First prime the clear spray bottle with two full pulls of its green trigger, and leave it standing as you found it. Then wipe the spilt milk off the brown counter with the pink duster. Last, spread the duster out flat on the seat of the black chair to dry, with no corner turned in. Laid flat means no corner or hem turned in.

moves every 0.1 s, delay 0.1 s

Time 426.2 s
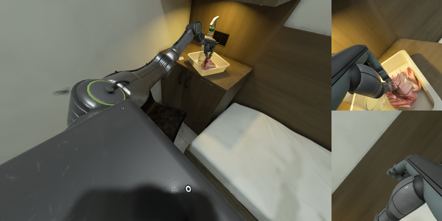C552 R702610234499501600599487501114t518487647i525624648m505625649r485625645l467623622e611616127 L582603458525596510409527469000t517453649i519436650m508446574r488449567l474451560e496579383

L496475498507498477500
L496474498508497477500
L494473498508494479500
L492470497508491481500
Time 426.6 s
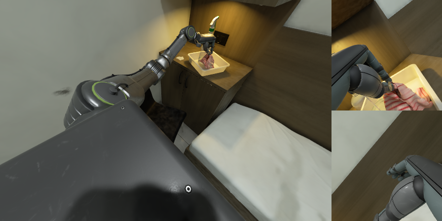C552 R702610234499501600599487501114t518487647i525624648m505625649r485625645l467623622e611616127 L583595457547586519419551470000t517453649i519436650m508446574r488449567l474451560e484589383

L490469496508487484500
L489468495508484486500
L489468494508482488500
L488467494508481489500
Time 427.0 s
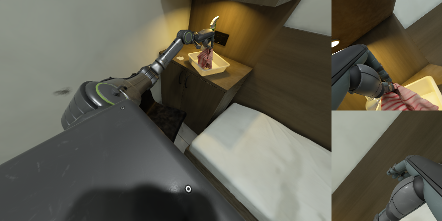C552 R702610234499501600599487501114t518487647i525624648m505625649r485625645l467623622e611616127 L580585457557575534435566464000t517453649i519436650m508446574r488449567l474451560e474596381

L488467494508480490500
L488467494507480491500
L486467496507479491500
L481467501507479491500
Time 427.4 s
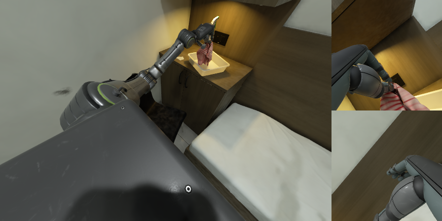C552 R702610234499501600599487501114t518487647i525624648m505625649r485625645l467623622e611616127 L576574456555565552451576457000t517453649i519436650m508446574r488449567l474451560e471601379

L473469509505479493500
L461474520503481496500
L452480529500483498500
L446486536499486500500
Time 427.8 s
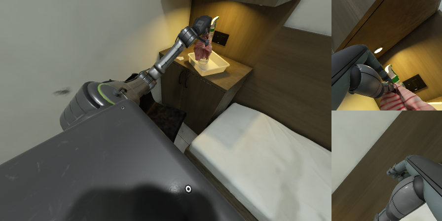C552 R702610234499501600599487501114t518487647i525624648m505625649r485625645l467623622e611616127 L567564460546558567467581452000t517453649i519436650m508446574r488449567l474451560e471602378

L448490541498488501500
L453492546497489502500
L462493549497491502500
L472495552497492502500
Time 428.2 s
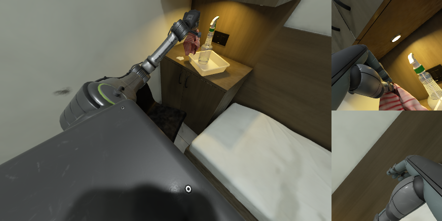C552 R702610234499501600599487501114t518487647i525624648m505625649r485625645l467623622e611616127 L551561474536561571473579446000t517453649i519436650m508446574r488449567l474451560e462595382

L481496554497494502500
L488497555497494501500
L492497555497495501500
L495498554498495501500
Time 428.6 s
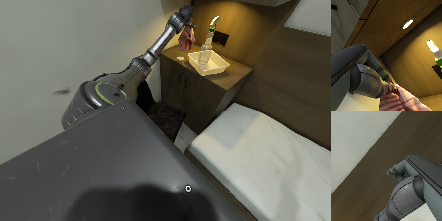C552 R702610234500501600599487501114t518487647i525624648m505625649r485625645l467623622e611616127 L544560492530564571475577441000t517453649i519437650m508446574r488449567l474451560e464587386

L496498551498496501500
L497499545499496501500
L498498535499497501500
L499499520
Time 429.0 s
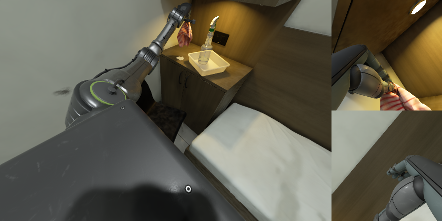C552 R702610234500501600599487501114t518487647i525624648m505625649r485625645l467623622e611616127 L542560509526567570477575437000t517453649i519437650m508446574r488449567l474451560e475576389

hold
hold
hold
hold
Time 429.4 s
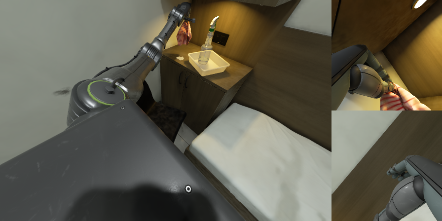C552 R702610234500501600599487501114t518487647i525624648m505625649r485625645l467623622e611616127 L542560513525567570477574437000t517453649i519437650m508446574r488449567l474451560e480570389

hold
hold
hold
hold
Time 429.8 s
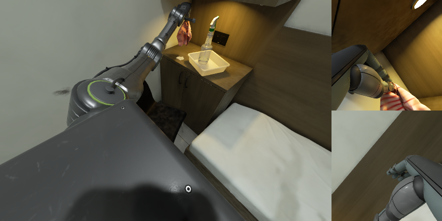C552 R702610234500501600599487501114t518487647i525624648m505625649r485625645l467623622e611616127 L542560513525567570477574437000t517453649i519437650m508446574r488449567l474451560e480570389

hold
hold
hold
hold
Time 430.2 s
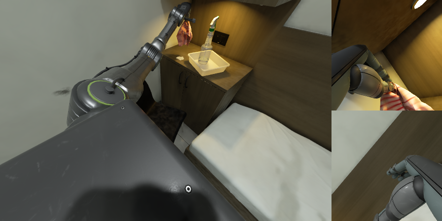C552 R702610234500501600599487501114t518487647i525624648m505625649r485625645l467623622e611616127 L542560513525567570477574437000t517453649i519437650m508446574r488449567l474451560e480570389

hold
hold
hold
hold
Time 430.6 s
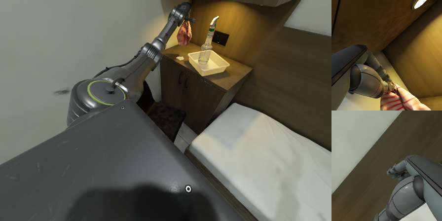C552 R702610234500501600599487501114t518487647i525624648m505625649r485625645l467623622e611616127 L542560513525567570477574437000t517453649i519437650m508446574r488449567l474451560e480570389

R499501499 L499500499
R499505499e501507503 L499504499e504504500
R499512499e501514503 L499511499e504511500
R499520498e501522502 L499520499e504519500
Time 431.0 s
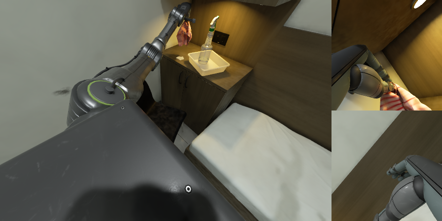C552 R702610234499501600599487501114t518487647i525624648m505625649r485625645l467623622e611617127 L542561513525567570477574437000t517453649i519437650m508446574r488449567l474451560e480571389

R500527498e500528503 L499527499e503525500
R499533498e499532505 L499532499e503529499
R499532499e499532505 L499531499e503529499
R499529499e500530504 L499529499e503527499
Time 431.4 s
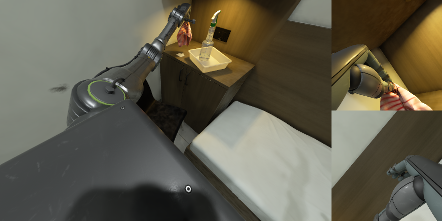C553 R699613234500501600599487501114t518487647i525624648m505625649r485625645l467623622e607618127 L539564513525567570477574437000t517453649i519437650m508446574r488449567l474451560e477572390

R499525499e501528502 L499525499e503525500
R499525499e501528502 L498525499e503525500
R499525499e501528502 L499525499e503526500
R499526499e501529502 L499526499e503526500
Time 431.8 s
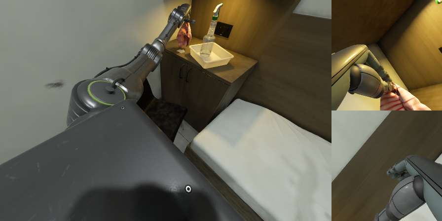C553 R701609237499501600599487501114t518487647i525624648m505625649r485625645l467623622e610614130 L541560515525567570478574437000t517453649i519437650m508446574r488449567l474451560e479568392

R499527498e501529502 L499527499e503527500
R500527498e501529502 L499526499e503527500
R500528498e501530502 L499527499e503527500
R500528499e501530502 L499527499e503527500
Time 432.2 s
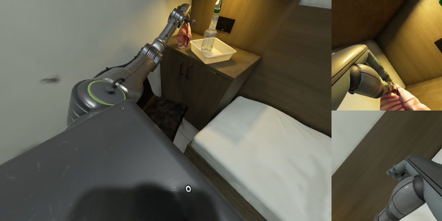C553 R701613233499501600599487501114t518487647i525624648m505625649r485625645l467623622e609618127 L541563513525567570478574437000t517453649i519437650m508446574r488449567l474451560e479572389

R499528499e501530502 L499527499e503527500
R499525499e501528501 L499524499e503526500
R499519499e502524500 L499519498e504522500
R499512499e502516500 L499511498e504514500
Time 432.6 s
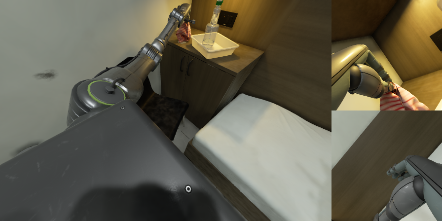C552 R704612236499501600599487501114t518487647i525624648m505625649r485625645l467623622e613618129 L543563514525567570478574437000t517453649i519437650m508446574r488449567l474451560e482571390

hold
hold
L499500499
hold
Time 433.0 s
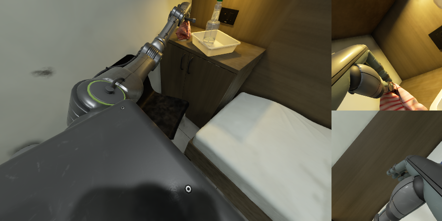C553 R701612232500501600599487500114t518487647i525624648m505625649r485625645l467623622e609619125 L542562511525567570477574437000t517453649i519437650m508446574r488449567l474451560e480573388

hold
hold
hold
hold
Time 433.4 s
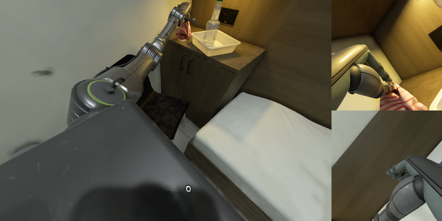C553 R701612232500501600599487500114t518487647i525624648m505625649r485625645l467623622e609619125 L542563511525567570477574437000t517453649i519437650m508446574r488449567l474451560e480573388

L500514500499500500500
L502529500
L503545501498500501500
L503551502497500501500
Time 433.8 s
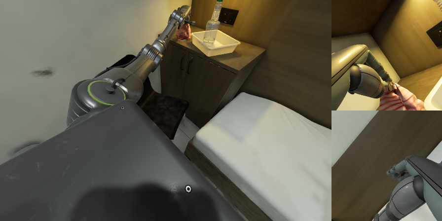C553 R701612232500501600599487500114t518487647i525624648m505625649r485625645l467623622e609619125 L542568512525568569477574436000t517453649i519437650m508446574r488449567l474451560e480574388

L500552504496500501500
L496547505495499501500
L488538500492498503500
L482529494489498504500
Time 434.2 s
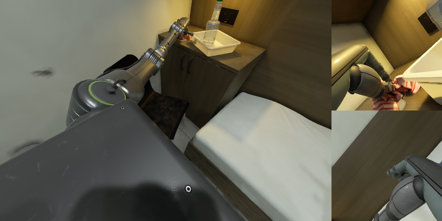C553 R701612232500501600599487500114t518487647i525624648m505625649r485625645l467623622e609619125 L542585513524571566476570433000t517453649i519437650m508446574r488449567l474451560e482578386

L475517488487498504500
L472508488488498504500
L473502500496497502500
L476501514503497499500
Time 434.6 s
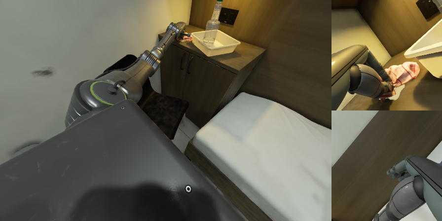C553 R701612232500501600599487500114t518487647i525624648m505625649r485625645l467623622e609619125 L535591510519580557475560424000t517453649i519437650m508446574r488449567l474451560e477581387

L476501515503497499500
L473501507499496500500
L470500494493496502500
L470499487491497503500
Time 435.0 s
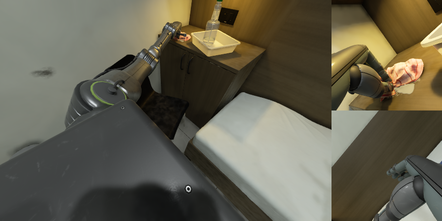C553 R701612232500501600599487500114t518487647i525624648m505625649r485625645l467623622e609619125 L527591514517579559478561424000t517453649i519436650m508446574r488449567l474451560e474579387

L474500498496497501500
L478501514504497499500
L479502521508497498500
L477501517506497499500
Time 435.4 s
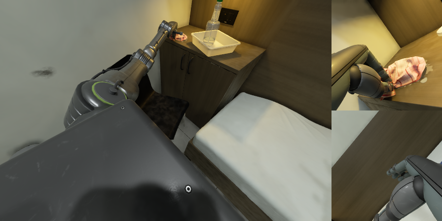C553 R701612232500501600599487500114t518487647i525624648m505625649r485625645l467623622e609619126 L519591515514581557481559422000t517453649i519437650m508446574r488449567l474451560e468580388

L475500501498497500500
L474500487491497502500
L475500487492497502500
L476500498498497501500
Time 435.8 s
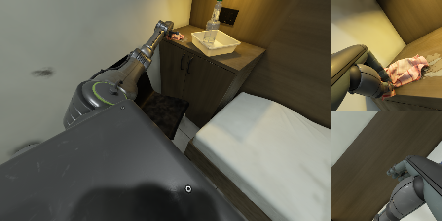C553 R701612232500501600599487500114t518487647i525624648m505625649r485625645l467623622e609619125 L511591515512582556483557420000t517453649i519436650m508446574r488449567l474451560e465579388

L479501515506497499500
L481498524513497498500
L484482516513498498500
L485465501510498498500
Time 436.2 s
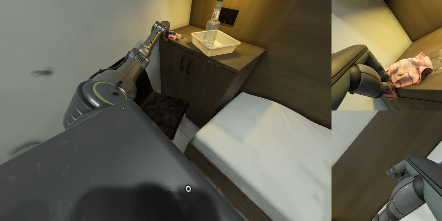C553 R701612232500501600599487500114t518487647i525624648m505625649r485625645l467623622e609619125 L504591519511578561486562423000t517453649i519437650m508446574r488449567l474451560e462579388

L486448485
L486440475
L488437469500499500500
L488436467
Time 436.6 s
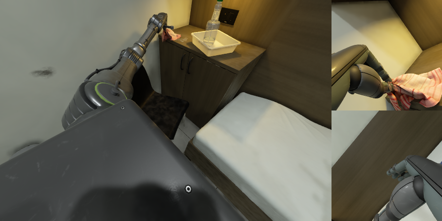C553 R701612232500501600599487500114t518487647i525624648m505625649r485625645l467623622e609619125 L499576516511574567488568427000t517453649i519437650m508446574r488449567l474451560e454578388

L488435467498500500500
L490436468498500500500
L502443473499501500500
L517453481500503500500
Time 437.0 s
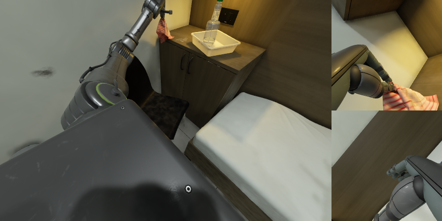C553 R701612232500501600599487500114t518487647i525624648m505625649r485625645l467623622e609619125 L496555506510574566489567426000t517453649i519437650m508446574r488449567l474451560e443571388

L538470494501505500500
L553485505502506500500
L563497513503507499500
L567501515504507499500
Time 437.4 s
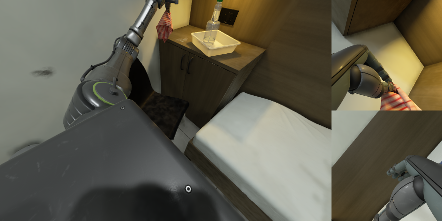C553 R701612232500501600599487500114t518487647i525624648m505625649r485625645l467623622e610619126 L508546504514574566485567428000t517453649i519437650m508446574r488449567l474451560e450567390

L568502516504508499500
L565501514504508499500
L547501510
hold
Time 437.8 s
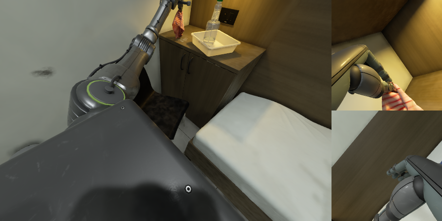C553 R701612232500501600599487500114t518487647i525624648m505625649r485625645l467623622e609619125 L530547510521572567479570431000t517453649i519437650m508446574r488449567l474451560e471565391

L508499501
hold
hold
hold
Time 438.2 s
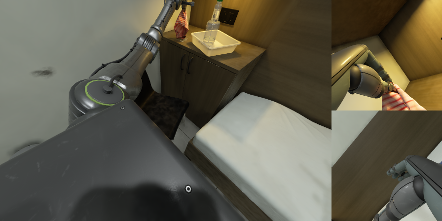C553 R701612232500501600599487500114t518487647i525624648m505625649r485625645l467623622e609619125 L534547510522571567479571433000t517453649i519437650m508446574r488449567l474451560e477563390

L499500499501500500500
L499500499
L509507501501501500500
L523517505501503499500
